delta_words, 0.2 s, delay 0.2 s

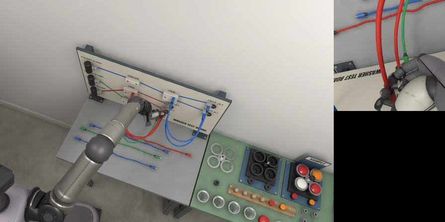R 125 1221 568, 94 30 13, -32 94 11, 0, tips 15 30 90, 16 45 91, 5 38 53, -9 36 47. Base. Camera 1443, 10 89 44, 99 -11 0

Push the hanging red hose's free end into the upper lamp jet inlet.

R right 6 down 2 away 9 tipaway 3 tipleft 1t501513493i503488492m500500500r500499500 B500500500
